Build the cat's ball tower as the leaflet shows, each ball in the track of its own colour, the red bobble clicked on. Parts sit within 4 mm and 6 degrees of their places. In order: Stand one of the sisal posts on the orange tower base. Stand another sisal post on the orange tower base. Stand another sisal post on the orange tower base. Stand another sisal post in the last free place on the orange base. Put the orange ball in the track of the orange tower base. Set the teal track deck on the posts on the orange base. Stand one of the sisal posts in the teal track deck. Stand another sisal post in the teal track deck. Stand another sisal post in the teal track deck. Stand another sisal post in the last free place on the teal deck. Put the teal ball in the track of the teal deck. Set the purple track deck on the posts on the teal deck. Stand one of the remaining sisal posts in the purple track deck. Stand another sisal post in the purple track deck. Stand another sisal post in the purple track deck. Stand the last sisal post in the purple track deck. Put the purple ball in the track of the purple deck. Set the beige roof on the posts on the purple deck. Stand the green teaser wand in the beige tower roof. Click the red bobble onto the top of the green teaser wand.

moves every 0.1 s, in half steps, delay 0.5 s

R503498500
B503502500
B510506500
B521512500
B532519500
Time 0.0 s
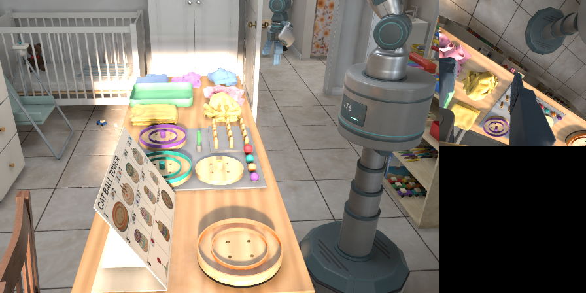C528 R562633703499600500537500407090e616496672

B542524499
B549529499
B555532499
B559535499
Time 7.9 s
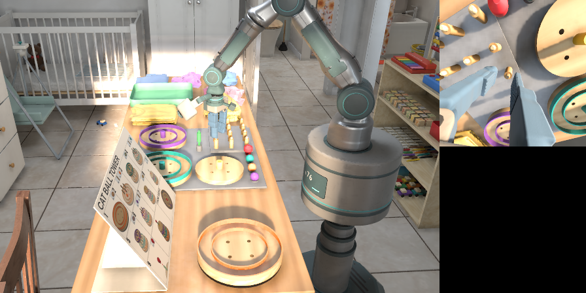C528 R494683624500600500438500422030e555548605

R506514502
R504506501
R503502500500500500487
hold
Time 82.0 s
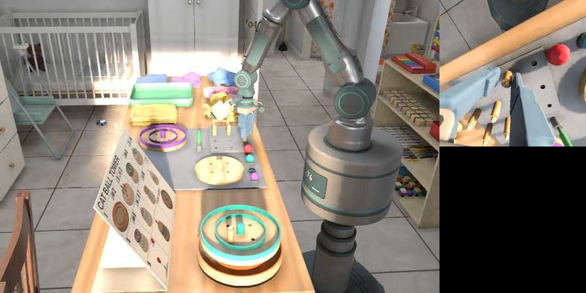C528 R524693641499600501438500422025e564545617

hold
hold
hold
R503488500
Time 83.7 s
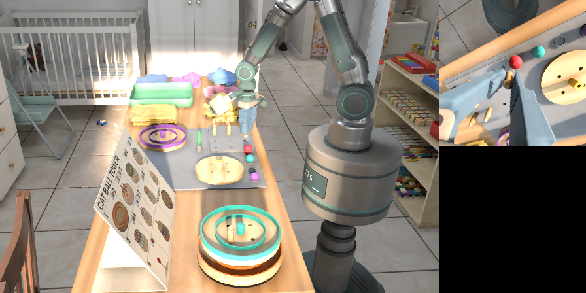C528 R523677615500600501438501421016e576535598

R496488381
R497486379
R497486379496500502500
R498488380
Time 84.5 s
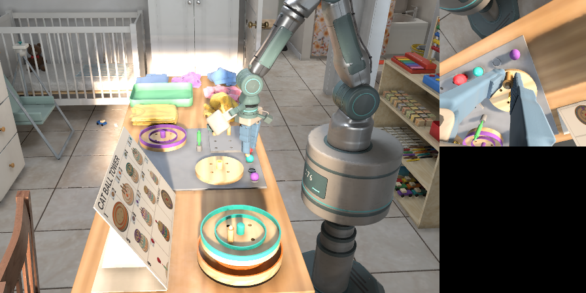C528 R521672567500600501438501421016e579533578

R496488381
R496486381
R496488381
R494488382
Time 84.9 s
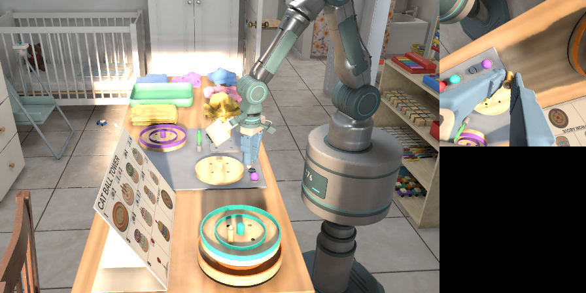C528 R520670543499600500438500421016e578535568

R496488384
R496488384
R496488384
R496490384
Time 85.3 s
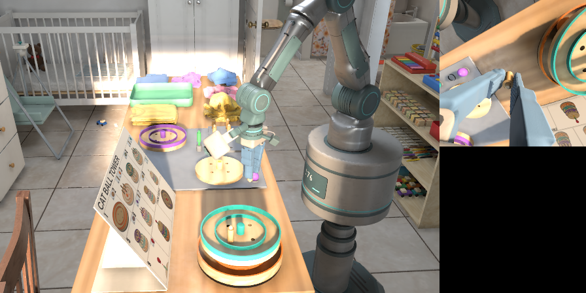C528 R519667519500600500438500421016e576539558

R496498386
R497508389
R497524412496500502500
R498538440
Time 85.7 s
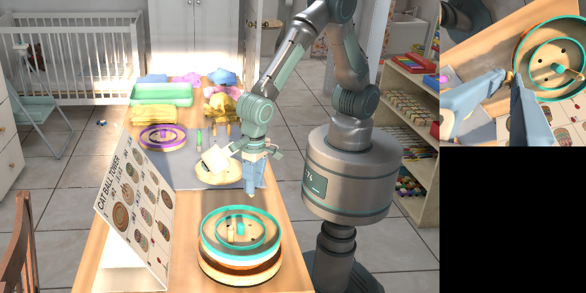C528 R518665495500600500438500421016e574545546

R499540472
R502532491
R502518501
R502506504500500500500
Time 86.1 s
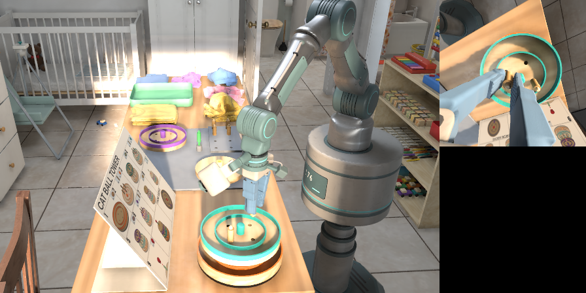C528 R517665472500600500438500421016e571555533

hold
hold
R500498503
R500502503
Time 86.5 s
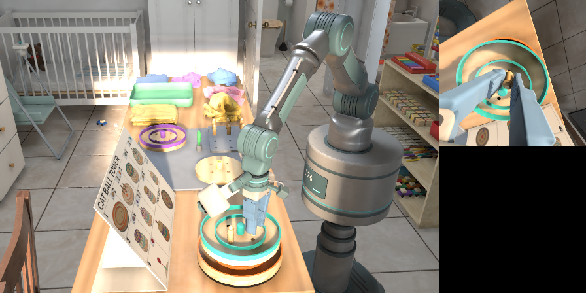C528 R516673466499600499438498421016e569559529

R502504504
R502508504
R500508503
R500510503
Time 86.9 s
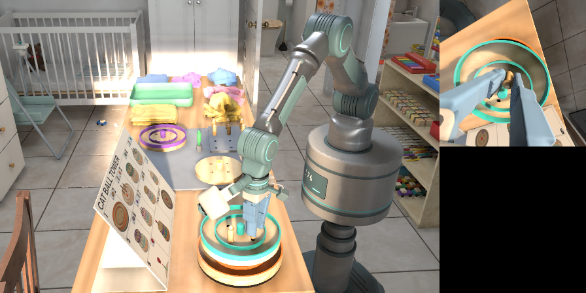C528 R516674466499600499438499421016e569560529

R500506503
hold
R502500501
hold
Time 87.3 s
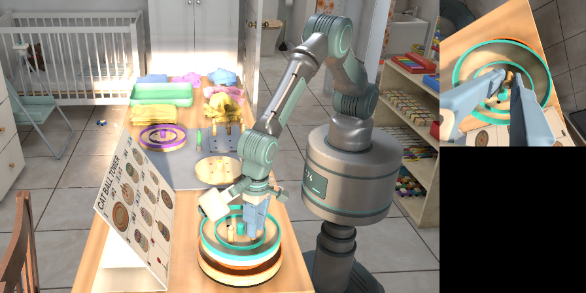C528 R517676466499600499438499421016e568560528

hold
R500500503500500500511
hold
hold
hold
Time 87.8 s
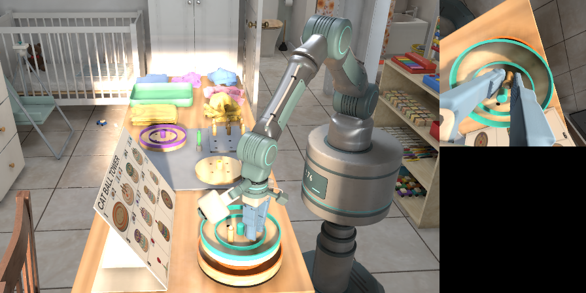C528 R516677466499600499438499421016e568561528

R502492501
R500480500
R498464499499500502503
R498440506
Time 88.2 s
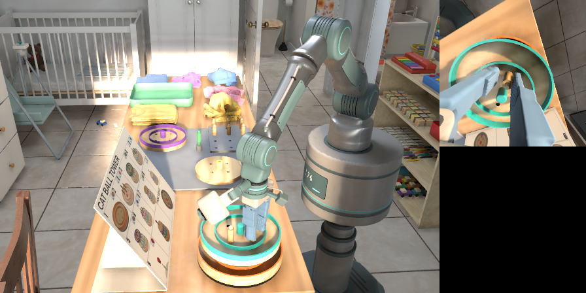C528 R516677466500600499438499421027e568561528

R499426522500500500500
R495432556
R489454590
R485476612
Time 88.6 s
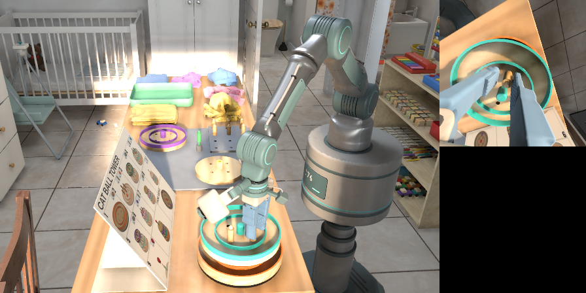C528 R516674465499600499438499421030e568560528

R486490617
R487498616
R487502616
R487504616
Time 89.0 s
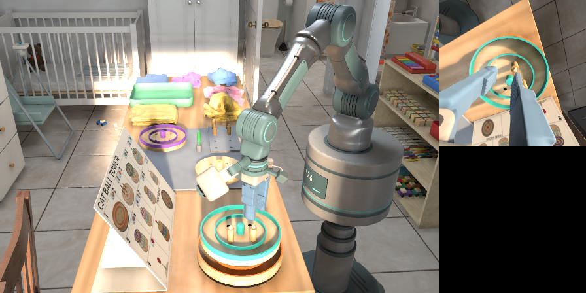C528 R515662475499600499438498421030e571551537

R487506616
R487504616
R487504616
R487504616503500500500
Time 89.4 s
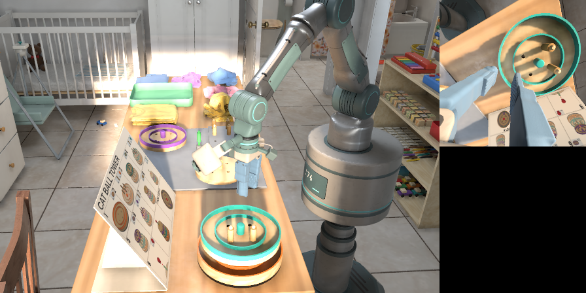C528 R512661498499600498438498421030e573544550

R487506616
R485504615
R487504616
R487504616
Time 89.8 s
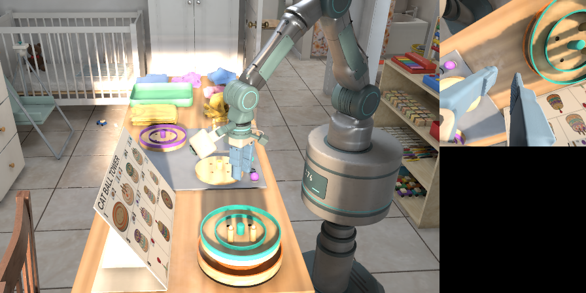C528 R509663522499600498438498421030e573539561

R487506616
R486506613
R486506613
R486504613503500500500
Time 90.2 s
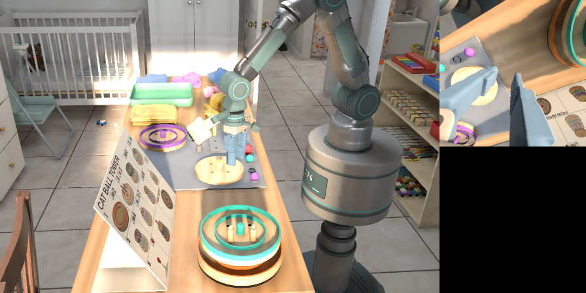C528 R506664545499600499438498421030e573537571

R487504616
R485506615
R485506615
R486506613
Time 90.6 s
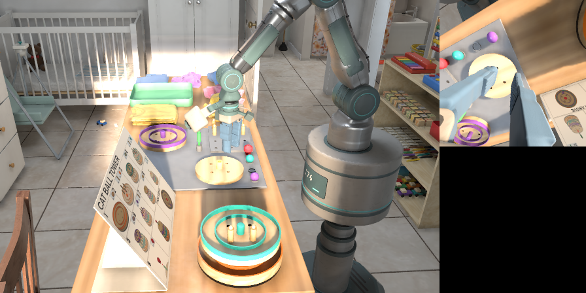C528 R503666568499600499438498421030e572536580

R486504613
R486506613
R485506615
R485504615503500500500
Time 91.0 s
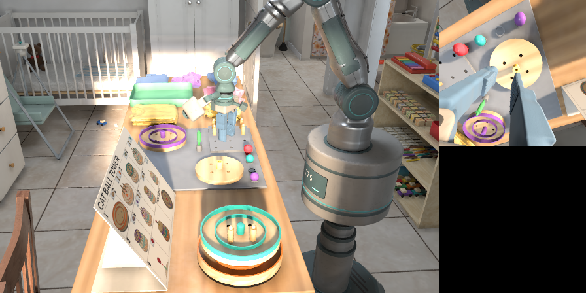C528 R501667588499600499438499421030e570537587

R486504613
R485508612
R485512612
R486522607
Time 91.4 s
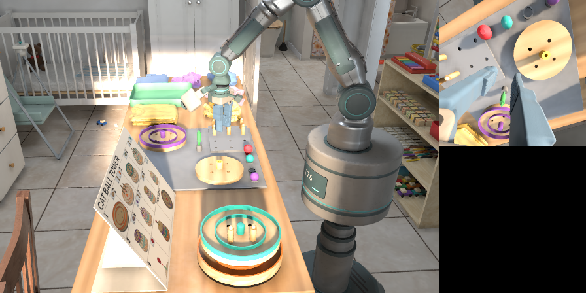C528 R498669612499600499438499421030e566539596

R490530596
R492542570
R496548542
R498542516
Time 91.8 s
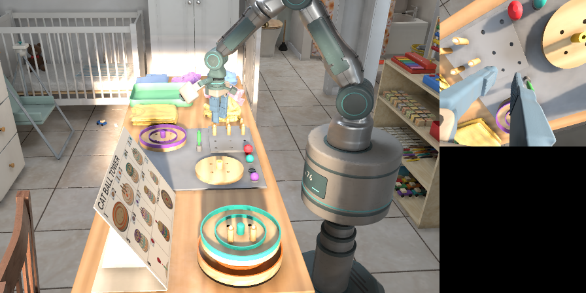C528 R494671638499600499438499421030e561545610

R500526503
R502510497
hold
hold
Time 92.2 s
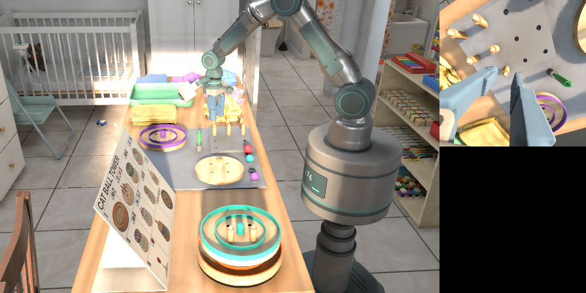C528 R493679653500600500438499421030e555552619

hold
R503500500
R502510501
R502522501
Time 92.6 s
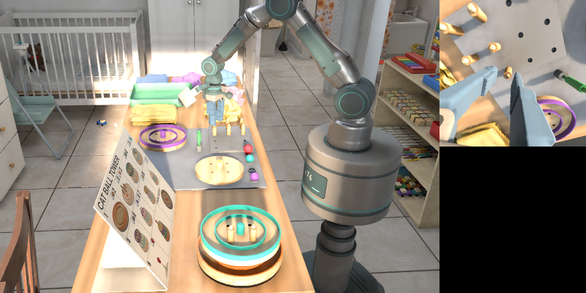C528 R493683654499600500438500421030e554554620

R502532501498500499500
R503536500498500499495
R504528501
R504518501
R504508501
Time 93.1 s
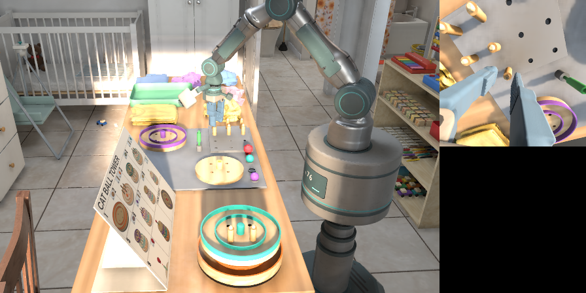C528 R492686654499600500438500421030e552555621

R504504498502500501487
hold
hold
hold
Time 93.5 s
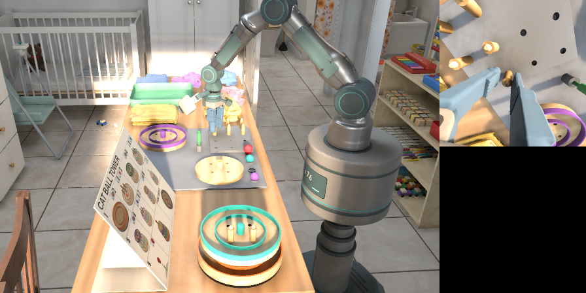C528 R493692654500600500438500421025e550559623

R502496501500500500495
hold
R503498500
hold
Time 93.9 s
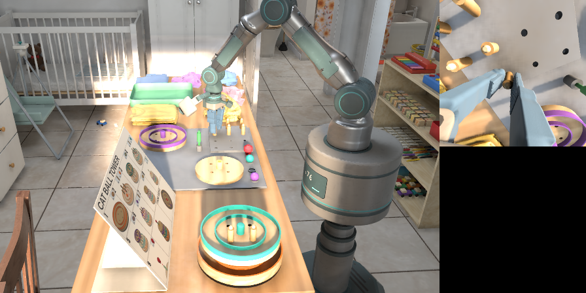C528 R493693654500600500438500421016e550559623

hold
hold
R501488498
R501474498
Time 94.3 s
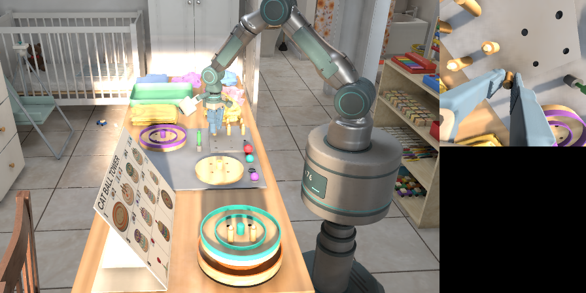C528 R493693655500600500438500421016e549559623

R505456484
R509442459500496500500
R512442429500494500500
R515454405500492500500
R518468391498492499500
R519476386497492500500
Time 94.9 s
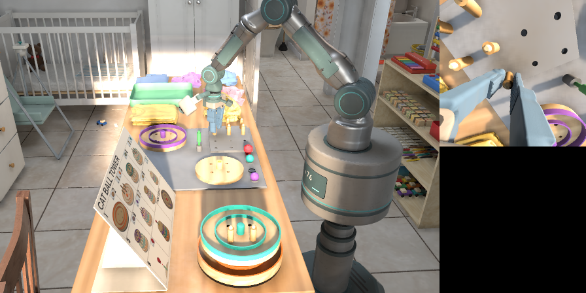C528 R493690654500600500438500421016e551556622

R518482385497492500500
R519484383497492500500
R519484383498492499500
R519484383498492499500
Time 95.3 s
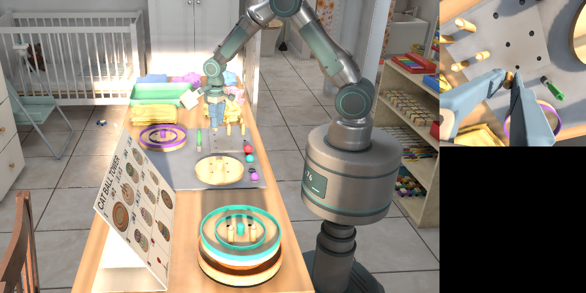C528 R494681642499600501441500419016e556549614

R519486383498492499500
R519484383497492500500
R519484383497492500500
R519484383497492500500
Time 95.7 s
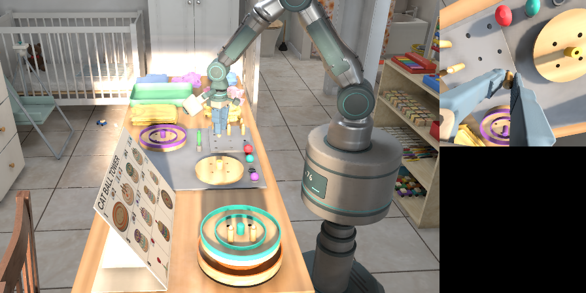C528 R498677616499600500446500416016e562542599

R517486382497492500500
R517486382497492500500
R519484383498490499500
R518484385498490499500
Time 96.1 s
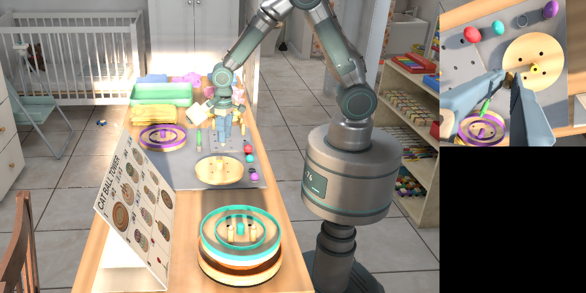C528 R501674592500600500451500413016e566539588

R516486384497492500500
R517486382497492500500
R517486382497492500500
R516484384497492500500
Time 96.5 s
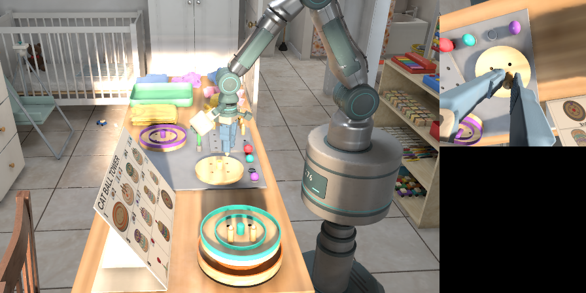C528 R505672569500600500457500410016e569538578

R518486385497492500500
R516486384497492500500
R517486382498492499500
R516486384498492499500
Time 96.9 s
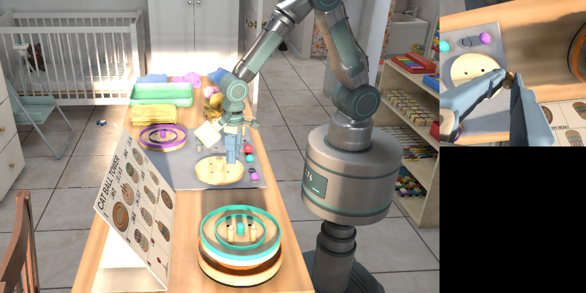C528 R507669548500600500462500408016e571538571

R518486385497492500500
R518488385497492500500
R516494387497492500500
R517506389498492499500
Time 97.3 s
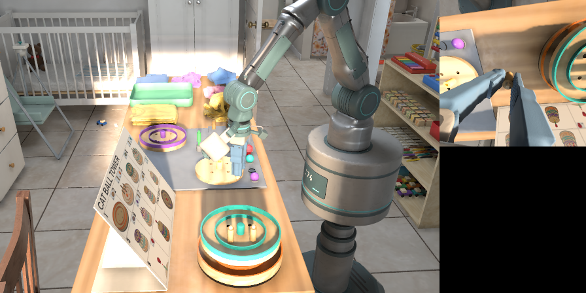C528 R511666522499600499468499405016e572540558

R514522410497494500500
R510538437497496500500
R506540469
R502532491
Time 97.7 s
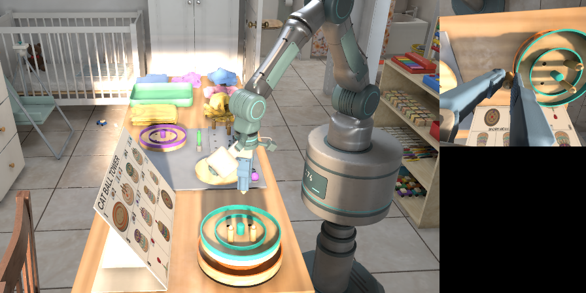C528 R514664498500600499473499404016e572545547

R502518501
hold
hold
hold
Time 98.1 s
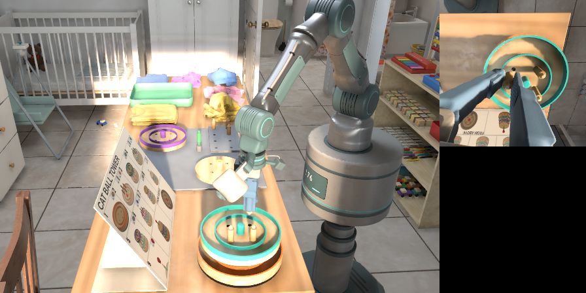C528 R517670481500600499477499403016e570552538

R500498503
R500502503
R502506501
R502508501
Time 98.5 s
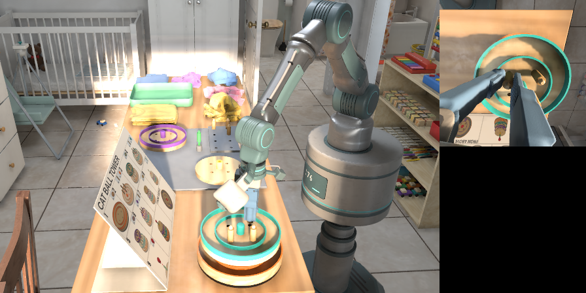C528 R517673480500600498477498403016e569553537

R502508501
R500508503
R500508503
R500506503
hold
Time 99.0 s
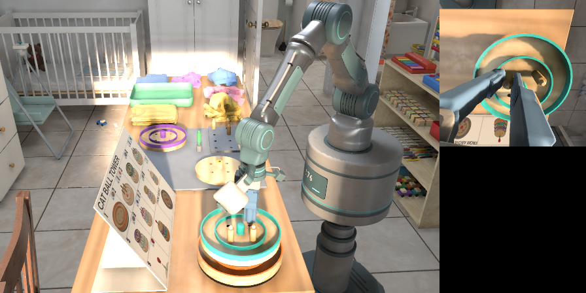C528 R517675480500600498477498403016e569553536

hold
R503498502500500500511
hold
hold
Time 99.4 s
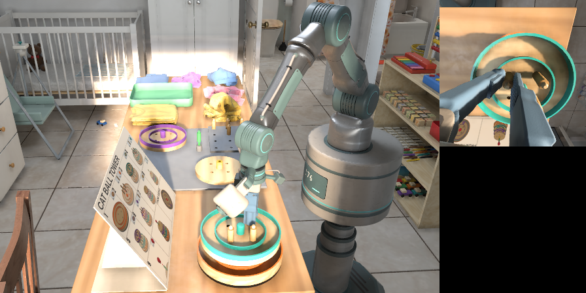C528 R517677480500600498477498403016e568554536

R500498503
R499488502
R498474499
R500450500500500500503
R501424506
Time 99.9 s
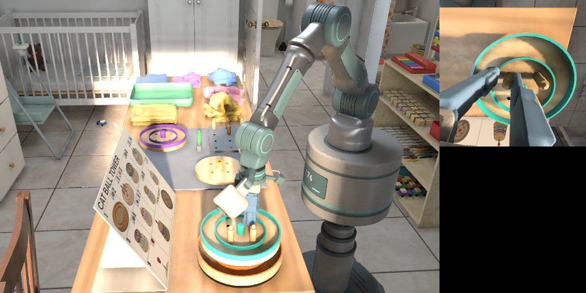C528 R517677480500600498477498403027e568554536

R500418530
R496434570500504500500
R495462605500508500500
R493482618500510500500
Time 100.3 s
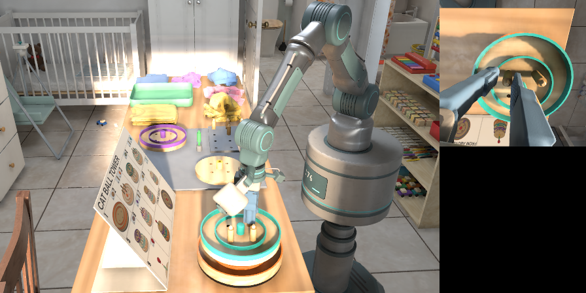C528 R517673480500600499477499403027e570553537

R495498622501510498500
R495506622501508498500
R495508622501508498500
R495508622502508501500
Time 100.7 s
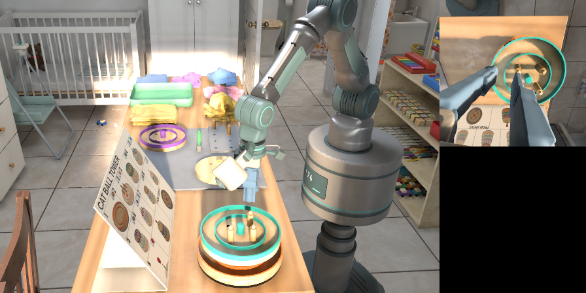C528 R516661489500600498475498403030e573546544

R495508622502508501500
R495508622503508500500
R495508622503510500500
R495510622503510500500
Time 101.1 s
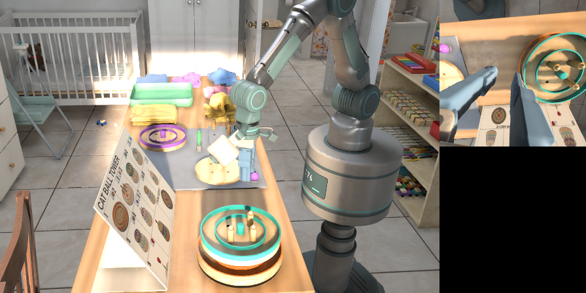C528 R515661516500600498469498405030e576538560

R495510622503508500500
R495508622503508500500
R493508621502508501500
R496510620502508501500
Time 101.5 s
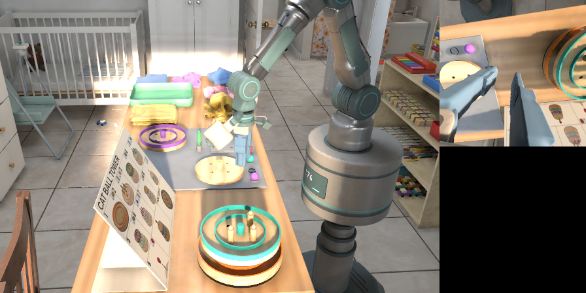C528 R513663540500600498463498407030e578535570

R496510620503510500500
R494510619503510500500
R493510621503508500500
R493510621503508500500
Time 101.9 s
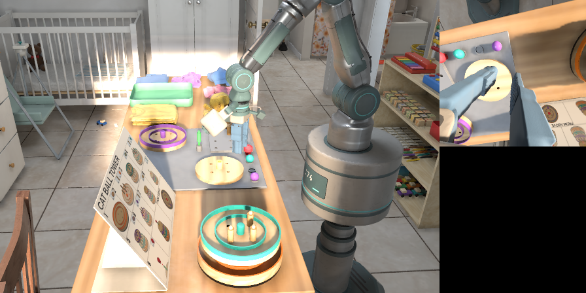C528 R512665565500600498457498410030e578534579

R493508621504508501500
R494508619504508501500
R496510620503508500500
R495510622503510500500
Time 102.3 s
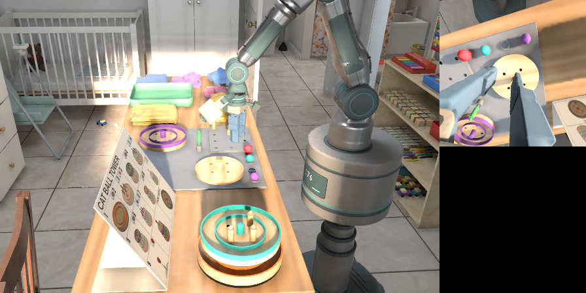C528 R511668589500600498452498413030e576534588

R493510621503510500500
R494510619503508500500
R494516616502508501500
R495522615503508502500
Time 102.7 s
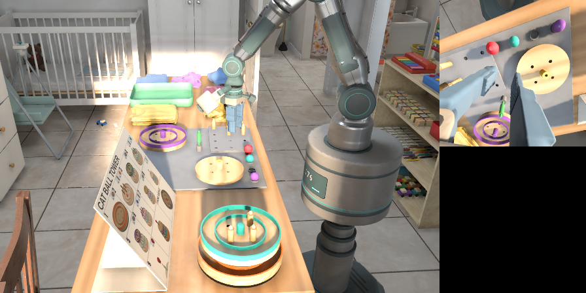C528 R510669610500600499447499415030e574535596

R496532600503508500500
R496542578
R496544548503502500500
R499534522
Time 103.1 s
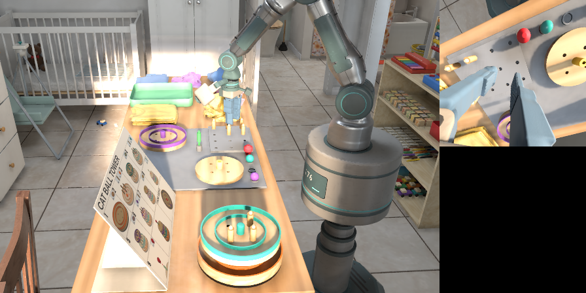C528 R509672637500600498441499419030e569540610

R501520506
hold
hold
hold
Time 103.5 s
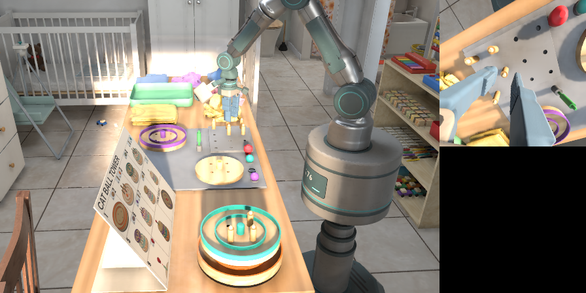C528 R508680654500600499438499421030e563547620

R501500498
R501510498
R501522498500500503500
R501532498
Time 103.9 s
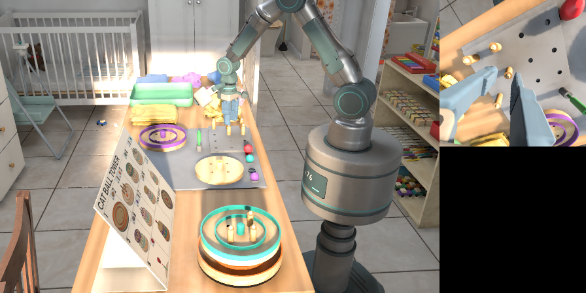C528 R508683655500600500438500421030e561548621

R503536500502502501495
R503530500500502500500
R504520501
R504508501
R506504499500500500487
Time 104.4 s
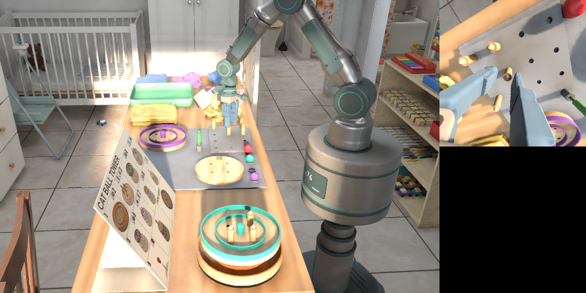C528 R508688655499600500438499421030e560550622

hold
R503498500
hold
R503498500500500500495
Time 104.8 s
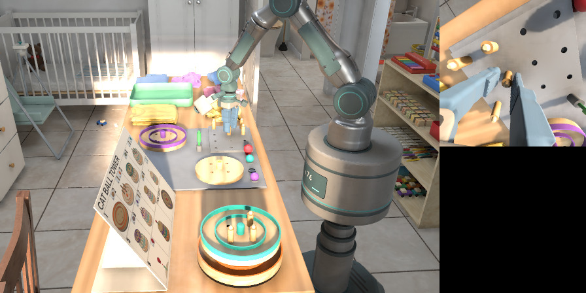C528 R508693655499600500438500422025e557553624

hold
hold
R501490498
R501476498
R501458486
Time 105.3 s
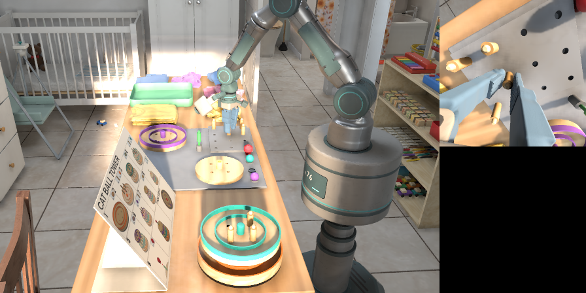C528 R508693655499600500438500422016e557553624

R501444463
R499442432
R499452406
R498466390
R498476385
